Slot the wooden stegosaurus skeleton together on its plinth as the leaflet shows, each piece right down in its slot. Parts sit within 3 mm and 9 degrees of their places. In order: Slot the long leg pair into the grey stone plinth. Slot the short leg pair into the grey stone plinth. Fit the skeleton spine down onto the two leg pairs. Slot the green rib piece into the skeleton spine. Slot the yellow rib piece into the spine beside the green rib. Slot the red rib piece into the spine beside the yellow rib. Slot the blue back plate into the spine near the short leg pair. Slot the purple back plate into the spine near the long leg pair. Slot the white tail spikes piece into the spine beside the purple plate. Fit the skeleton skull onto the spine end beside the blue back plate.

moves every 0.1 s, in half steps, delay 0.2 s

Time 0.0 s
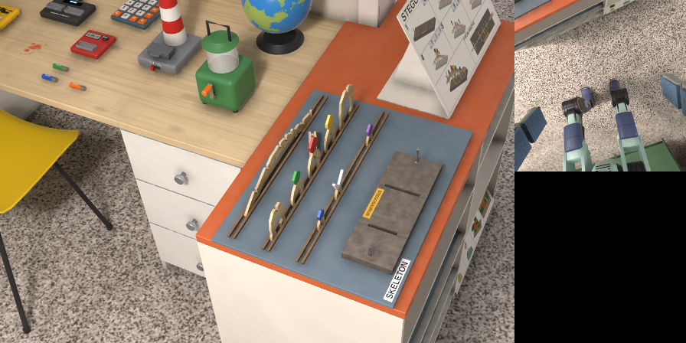C547 R641745524500600500559500581138e690635463

hold
B503501501
B512504504
B524507508
B536510513
B546513516
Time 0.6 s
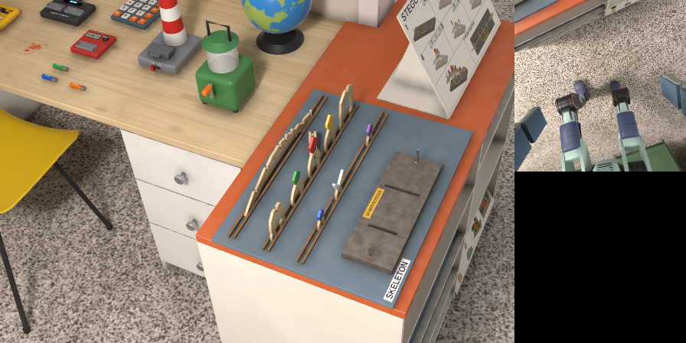C547 R635745525500600500558500581138e685635465

B553516518
B558518520
B559519521
B560519521
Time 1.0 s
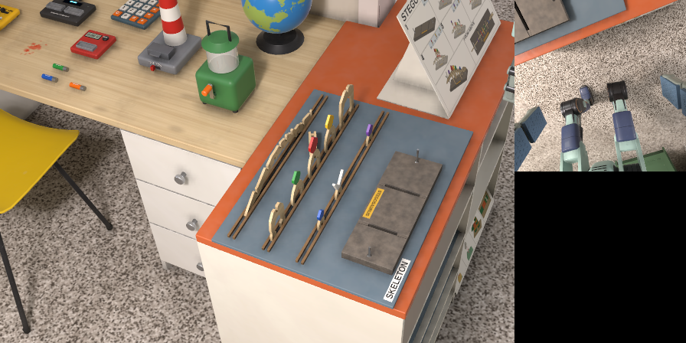C547 R609745528500600500554500584138e662635471

B557517520
B551515518
B544513515
B535511512
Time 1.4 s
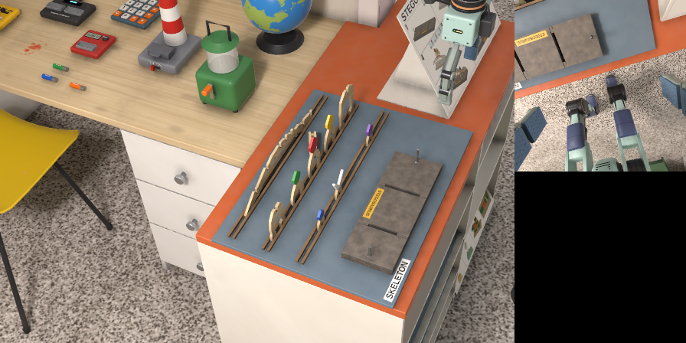C547 R579745531500600500549500587138e635635476

B523507509
B511503504
hold
hold
